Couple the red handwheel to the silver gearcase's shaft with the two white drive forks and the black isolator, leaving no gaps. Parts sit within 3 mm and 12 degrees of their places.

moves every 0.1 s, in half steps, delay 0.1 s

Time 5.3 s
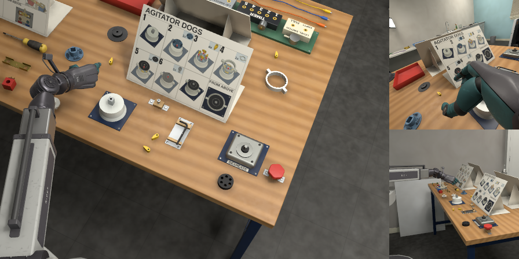C559 R424801486488563577598497518039t515508622i515587622m506536587r491532578l482532570e407769416

R444584495496484505500
R460584492496486505500
R477572491497490503500
R489556491
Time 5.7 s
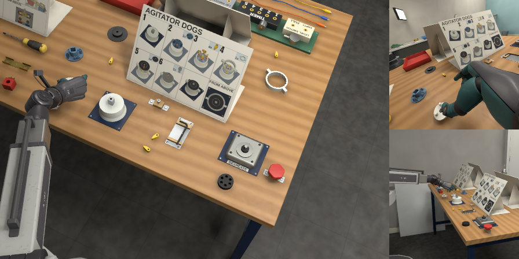C559 R412819485478564574596499529039t515508622i515587622m506536587r491532578l482532570e401782414

R498534493497498500500
R501514496
hold
hold
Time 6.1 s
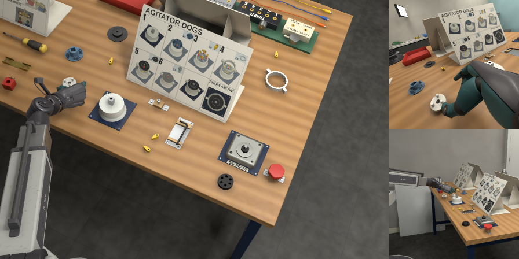C559 R411825483477564573595500530039t515508622i515587622m506536587r491532578l482532570e401789412

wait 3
R504498501
hold
hold
R502502501
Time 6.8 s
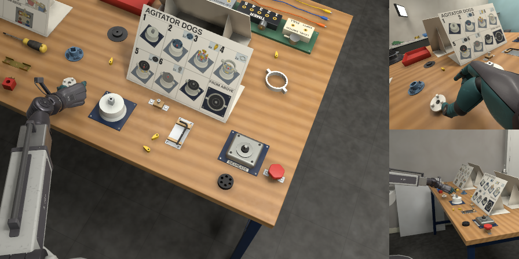C559 R411825483477565573595500530039t515508622i515587622m506536587r491532578l482532570e401788412

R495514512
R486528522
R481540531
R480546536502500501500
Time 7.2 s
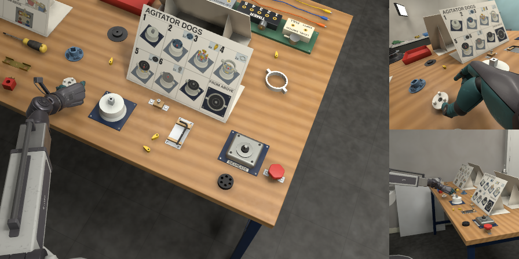C559 R409829487477565573595500530039t515508622i515587622m506536587r491532578l482532570e400791415

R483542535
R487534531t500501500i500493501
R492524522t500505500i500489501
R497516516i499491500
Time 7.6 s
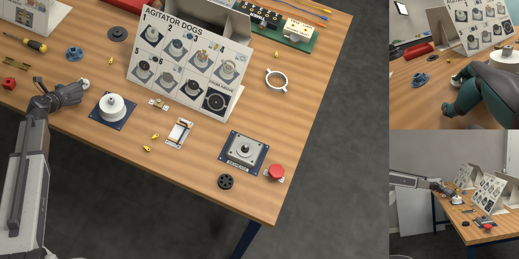C559 R405837494477564574595499530038t515508622i517586623m506536587r491532578l482532570e396799422

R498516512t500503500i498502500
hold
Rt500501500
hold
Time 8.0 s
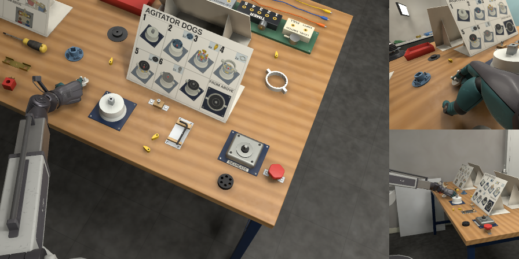C559 R404838495478564574595498530034t515512622i519586623m506536587r491532578l482532570e395801425

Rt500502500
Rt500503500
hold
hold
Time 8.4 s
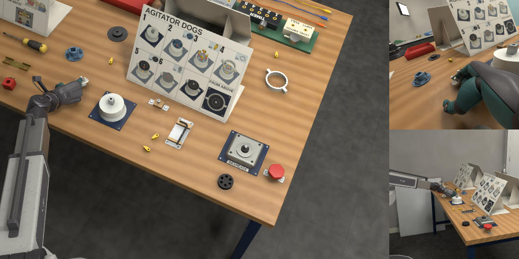C559 R404838495477564574595499530031t515515622i519587623m506536587r491532578l482532570e395801425

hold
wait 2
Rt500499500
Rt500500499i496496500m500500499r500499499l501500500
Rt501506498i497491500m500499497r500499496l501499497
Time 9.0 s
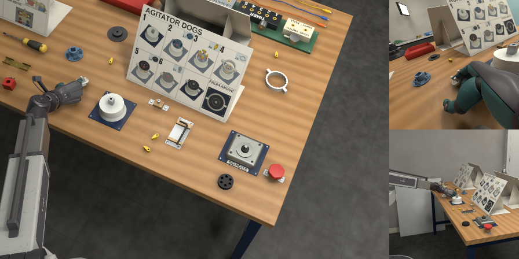C559 R404838495477564574595499530031t515516622i519587623m506536587r491532578l482532570e395801425

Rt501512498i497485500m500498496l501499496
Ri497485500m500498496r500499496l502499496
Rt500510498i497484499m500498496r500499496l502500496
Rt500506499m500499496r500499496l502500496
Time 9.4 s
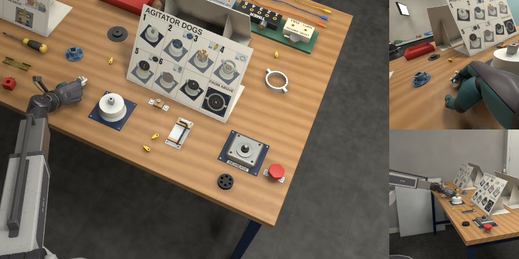C559 R405838495478564574595499530013t516526620i519576624m506533581r491530575l483531566e395801425

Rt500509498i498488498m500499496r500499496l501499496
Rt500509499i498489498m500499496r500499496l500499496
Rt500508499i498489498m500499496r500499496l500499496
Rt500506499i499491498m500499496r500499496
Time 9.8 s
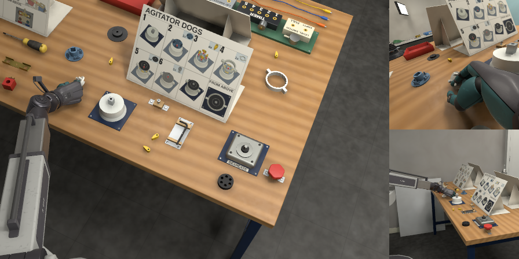C559 R405838495478564574595499530000t516536619i518564622m507532576r492529570l483530561e395801425

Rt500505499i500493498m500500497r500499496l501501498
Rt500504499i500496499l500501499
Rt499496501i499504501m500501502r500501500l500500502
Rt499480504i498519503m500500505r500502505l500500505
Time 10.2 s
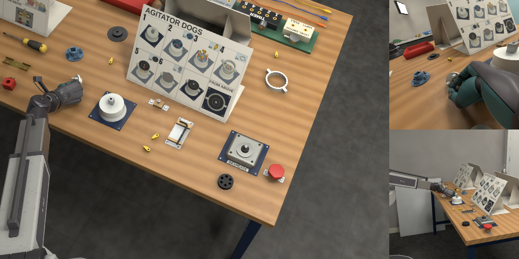C559 R405839495477564573595500530000t516542618i517556620m507531573r492528567l483531558e395801425

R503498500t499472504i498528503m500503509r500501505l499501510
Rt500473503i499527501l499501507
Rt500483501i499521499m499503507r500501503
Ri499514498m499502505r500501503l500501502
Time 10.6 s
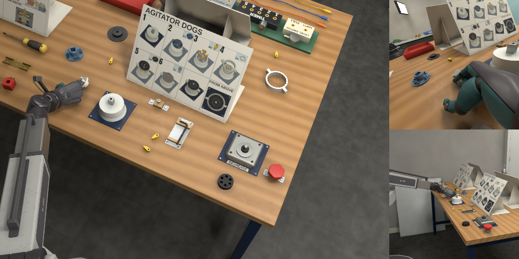C559 R405838495477564573595500530030t515513622i516583623m507534581r492530573l482531566e395801425

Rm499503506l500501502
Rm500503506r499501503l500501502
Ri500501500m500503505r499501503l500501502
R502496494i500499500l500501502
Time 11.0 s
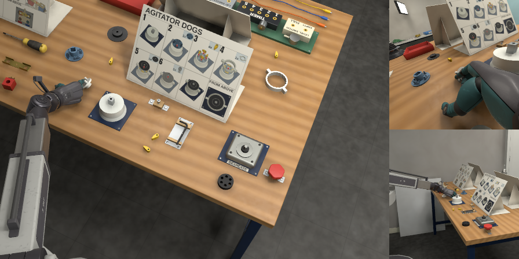C559 R405839495477564573595500530042t515508622i515593621m506537589r491531576l482532568e395801425

R507484482i500497501m500501501l500500503
R510472469i500495501m500499498
R512462461i500495501m500498497l500500501
R514462459501500498500
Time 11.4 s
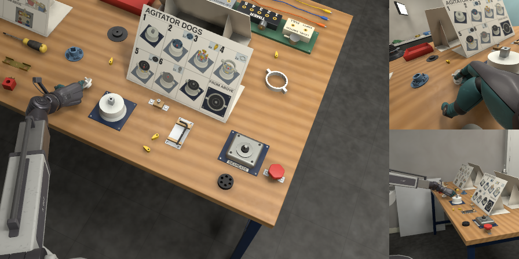C559 R406834491477564573595500530041t515508622i515590622m506538589r491532579l481532570e396798421

R513468466m500499498l501500500
R509478477
R506490490
hold
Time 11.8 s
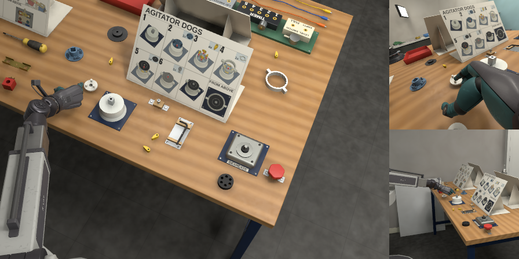C559 R408828484477564574595499530038t515509622i515587623m506536587r491532579l482532570e398792413

hold
hold
R507502501500508500500
R515506504500520500500
R516510509499528502500
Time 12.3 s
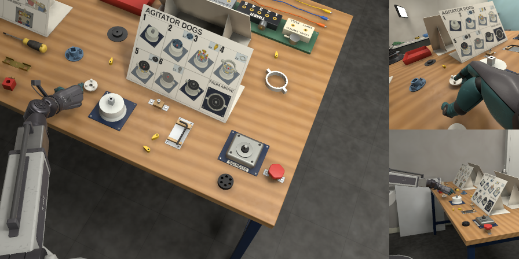C559 R408828484479564574596499528038t515509622i515587623m506536587r491532579l482532570e398792413

R519510508499532502500
R521510510500536500500
R522512511500536500500
R522512511500536500500
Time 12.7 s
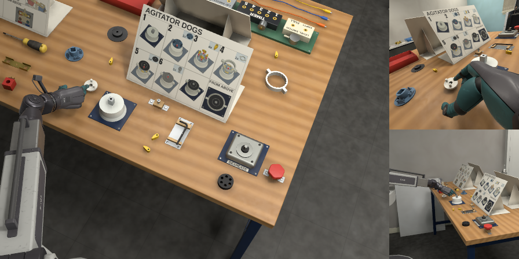C559 R413830486496564577600500505038t515508622i515587623m506536587r491532579l482532570e393794420

R522512511499536502500
R521512512497536500500
R521514515498536499500
R520516517500536500500
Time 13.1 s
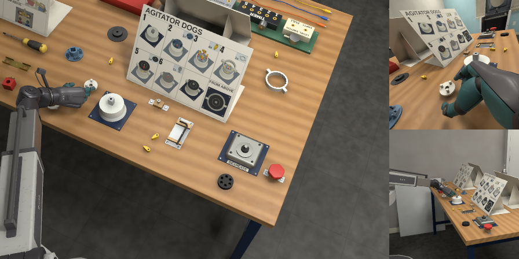C559 R418833488516564575598500479038t515508622i515587623m506536587r491532579l482532570e388796431

R520518517499534502500
R517516517499530502500
R514514517500524500500t500499499i500497500
R510512513500518500500t500502500i500494501
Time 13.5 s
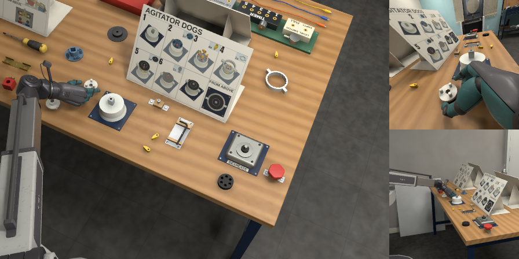C559 R422837491534564568590500455038t515508622i515587623m506536587r491532579l482532570e385800444

R508510509500514500500i500496500
Ri500494500
R503502503t500502500i500496500
Rt500502500
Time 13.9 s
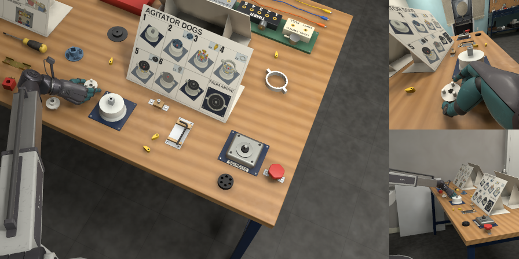C559 R424839493541564565584500446034t515510622i516582623m506536587r491532579l482532570e385802450

Rt500503500i500496500
Rt500504500i500495500
Rt500504500
Rt500502500i499498500
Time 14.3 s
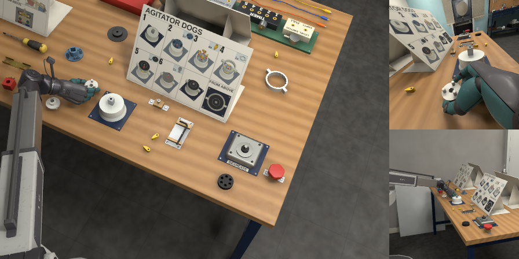C559 R424839493541564565584500447028t515513622i516576623m506536587r491532579l482532570e385802450

Rt500505499i500495500m500500499r500500498
Rt501511498i501488499m500498496r501499496l501500497
Rt501515497i502484498l502499496
R503496500m500498496r500499496
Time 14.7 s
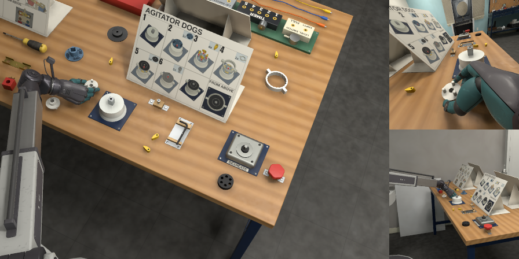C559 R424839493541564565585500447026t515515622i515575623m506536585r491531578l482532569e385802450

R503478500t501518497i502482497m500498496r500499496l501499496
R504454498i501483497m500498496r500499496l501499496
R512426495m500499496r500499496l501499496
R525406489499498502500m501499496r500499496l501500496
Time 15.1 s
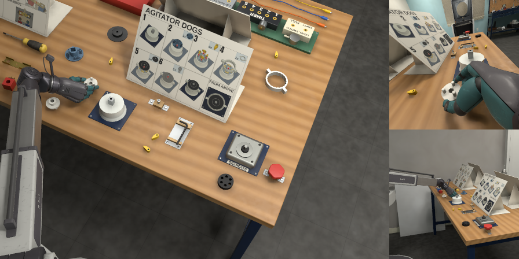C559 R424834493541564565585500447024t515514622i516573623m506533580r492530573l483531564e385798450

R537400481499496502500m501499496r500499496l501500497
R546404476500496500500m500499496r500499496l500500497
R563418466501496498500m500499496r500499496
R577436458
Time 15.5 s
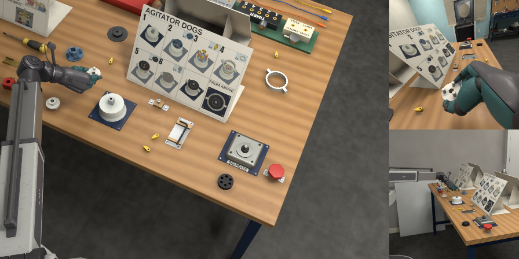C559 R431814490539565565586500448023t515514622i515572623m507532576r492529569l484530559e391780445

R588456452500496500500m500500497r500500496l500501499
R594470448
R596482445501498498500
R598490444501498498500t500519496m500501498r500500497
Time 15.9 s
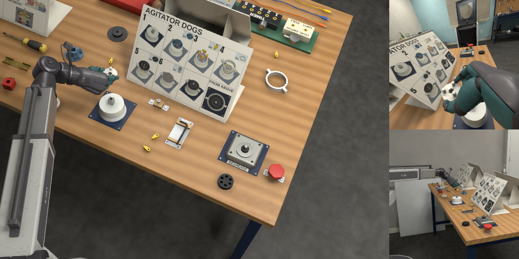C559 R448803480537565566587500451023t515514622i515572623m507532572r492528565l483531557e407770433

R599498445500496500500
R599502445500496500500
R598506447
R599508445500498500500
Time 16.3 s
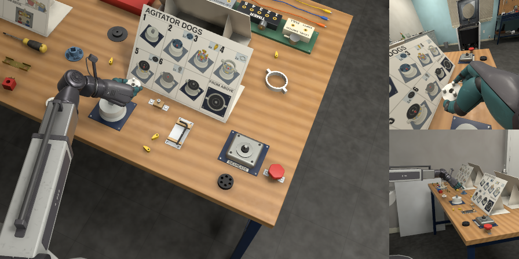C559 R469802468535565568589500454023t514515622i515573623m507533570r492528564l483531557e425769420

R598510444500498500500
R598512444500498500500
R598512447500496500500
R599512445
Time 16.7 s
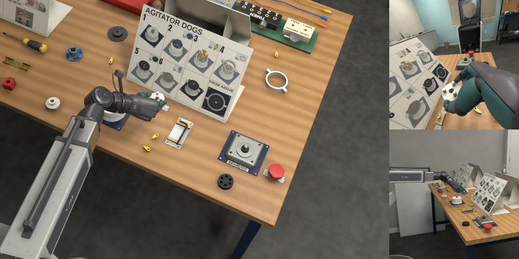C559 R490804457533565568590501456023t514515622i515573623m507533570r492528564l483531557e442771408

R598514444500498500500
R598516444500498500500
R596518445500496500500
R596520445
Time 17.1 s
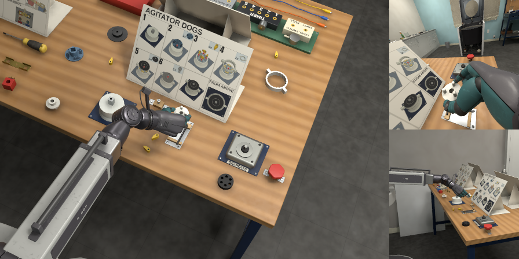C559 R511807445531565569591501458023t514515622i515573623m507533570r492528564l483531557e459773397

R595522444500498500500
R596524442500498500500
R596524442500498500500
R595524444498498499500
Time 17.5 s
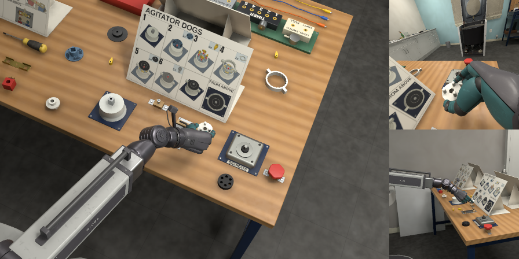C559 R531812433529565570592501461023t514515622i515573623m507533570r492528564l483531557e476777386

R593526446498496499500
R593526446
R584522451500498500500
R572518459
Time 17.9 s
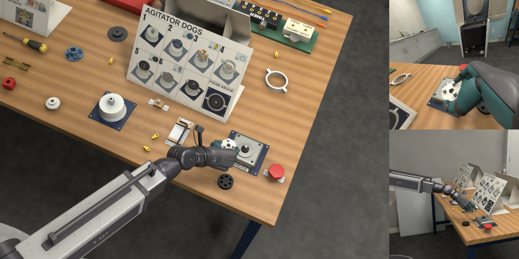C559 R551817421527565571593501463023t514515622i515573623m507533570r492528564l483531557e493781376

R553514469
R535510480500500500500
R519506490t502518497l501500500
hold
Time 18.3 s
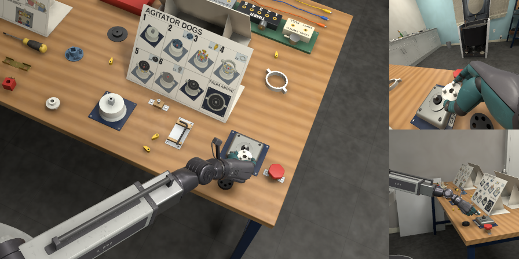C559 R562820414527565571593501464023t514515622i515573623m507533570r492528564l483531557e503784371

hold
hold
hold
hold
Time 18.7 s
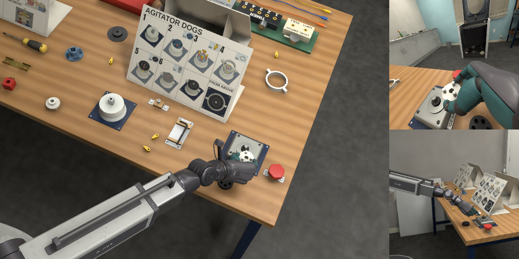C559 R563820414527565571593501464023t514515622i515573623m507533570r492528564l483531556e504784370

R499502502
hold
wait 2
R503500515500498500500
R507500532502496501500
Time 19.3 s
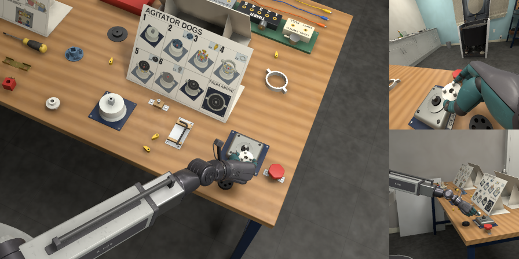C559 R563820414527565571593501464023t514515622i515573623m507533570r492528564l483531556e504784370

R509502545502494501500
R510504547502494501500
R509506545502496501500
R507508538503498500500
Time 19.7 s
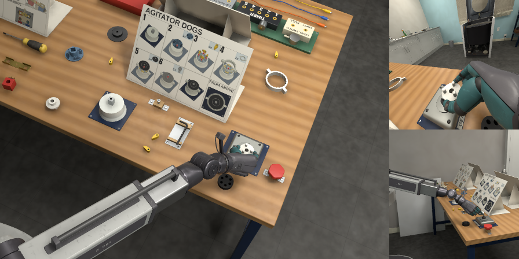C559 R564821422524565572595502468023t514515622i515573623m507533570r492528564l483531556e507785377

R504508527503498500500
R503506518
R504504508
hold
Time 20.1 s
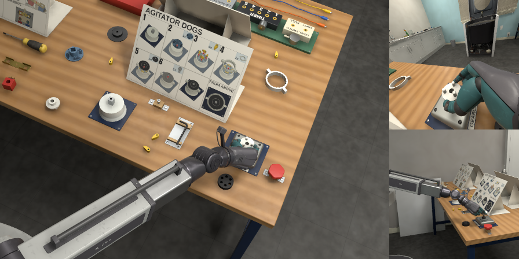C559 R565822428523564574595502469023t515515622i515573623m507533570r492528564l483531556e509786381

hold
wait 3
R500502500
R500506500
R502510501499500502500
